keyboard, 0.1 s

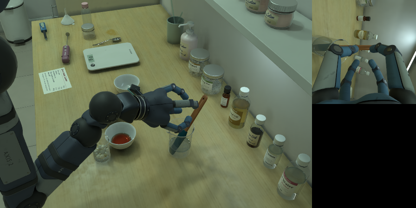R 82 552 606, 76 44 48, 64 -66 -41, 42, tips 0 -29 146, 29 0 147, 0 29 146, -29 0 146. Base. Camera 723, 0 66 75, 100 0 0

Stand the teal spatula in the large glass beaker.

> r10 x1
